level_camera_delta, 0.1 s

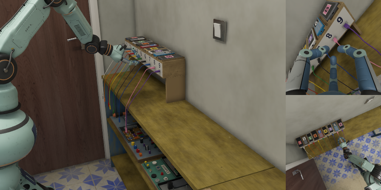R -58 469 1674, 86 45 26, -38 88 -27, 24, tips 0 -20 146, 17 10 147, -17 10 146. Base. Camera 1460, -2 37 93, 100 5 0

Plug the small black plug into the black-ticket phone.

R459491491500500500501t500500500i500500500m499500500 B500500500
